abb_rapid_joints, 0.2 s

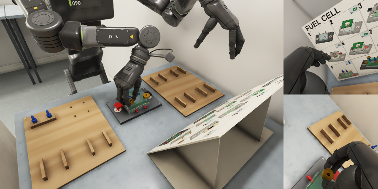R joints 71 0 -83 65 44 -115 134, 518 -34 61, 0 1 -100, 26 -97 -1, 17, tips 14 30 124, 24 62 126, 6 62 125, -10 43 56, -22 41 51. L joints 66 23 -37 82 25 -100 44, 619 225 234, 0 -1 -100, -94 -33 0, 96, tips 15 12 123, 21 -106 124, 4 -106 125, -13 -107 122, -28 -105 102. Torso joints 357. Base. Camera 889 -249 446, -63 45 -64, 56 83 3
T_ROB_R: MoveAbsJ [71.2,-0.1,-82.8,64.6,43.6,-114.6,133.5], vmax, fine, tool0;
T_ROB_R: g_MoveTo 16.7;
T_ROB_R: Set_thumb [14.4,30.2,124.1];
T_ROB_R: Set_index [23.8,62.2,125.8];
T_ROB_R: Set_middle [5.6,61.7,125.0];
T_ROB_R: Set_ring [-9.9,43.1,55.9];
T_ROB_R: Set_little [-21.6,41.4,50.7];
T_ROB_L: MoveAbsJ [66.1,23.4,-37.0,81.6,25.3,-100.1,44.0], vmax, fine, tool0;
T_ROB_L: g_MoveTo 96.0;
T_ROB_L: Set_thumb [15.1,12.0,123.1];
T_ROB_L: Set_index [21.4,-106.0,124.1];
T_ROB_L: Set_middle [3.9,-106.1,124.9];
T_ROB_L: Set_ring [-13.1,-107.1,121.6];
T_ROB_L: Set_little [-28.0,-104.5,102.1];
Set_torso [356.9];
Set_base [0.0,0.0,0.0];

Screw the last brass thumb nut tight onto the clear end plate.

T_ROB_R: MoveAbsJ [72.1,0.3,-84.4,65.7,44.8,-113.5,132.9], vmax, fine, tool0;
T_ROB_R: g_MoveTo 1.7;
T_ROB_R: Set_thumb [17.4,41.2,121.1];
T_ROB_R: Set_index [22.8,54.2,122.8];
T_ROB_R: Set_middle [5.6,56.7,123.0];
T_ROB_R: Set_ring [-10.0,43.4,55.7];
T_ROB_R: Set_little [-21.2,41.4,50.7];
T_ROB_L: MoveAbsJ [66.1,23.5,-36.9,81.7,25.4,-100.1,44.0], vmax, fine, tool0;
T_ROB_L: Set_thumb [15.2,11.7,123.2];
T_ROB_L: Set_index [21.3,-106.0,124.3];
T_ROB_L: Set_ring [-13.0,-106.2,121.5];
T_ROB_L: Set_little [-28.2,-104.9,102.1];
Set_base [0.1,0.1,0.0];
